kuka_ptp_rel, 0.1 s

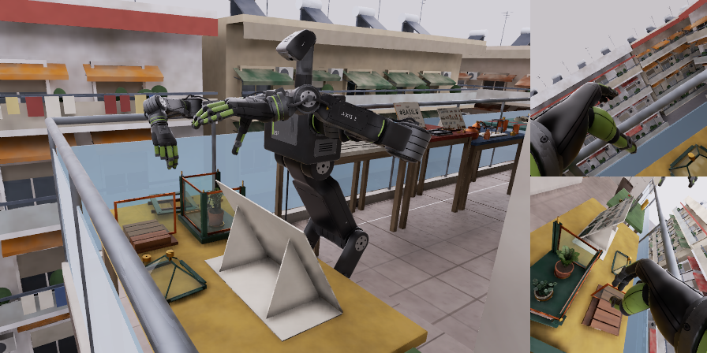R joints 83 45 -77 89 112 -70 -45, 494 -128 257, -1 3 -100, 7 100 3, 18, tips 15 30 124, 24 64 125, 7 63 125, -10 41 66, -22 39 59. L joints 74 83 -53 110 83 -36 21, 535 331 441, 54 -31 -78, -78 16 -60, 96, tips 15 12 123, 21 -106 124, 4 -106 125, -13 -107 122, -28 -104 102. Torso joints 456. Base. Camera 913 1116 609, -53 -80 -29, -84 54 3

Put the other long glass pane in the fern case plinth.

R: PTP_REL {A1 0.27, A2 -4.75, A3 0.05, A4 -7.08, A5 -0.44, A6 -1.42, A7 -2.77}
L: PTP_REL {A1 0.09, A2 -0.01, A3 -0.03, A4 -0.03, A5 0.05, A6 -0.04, A7 -0.03}
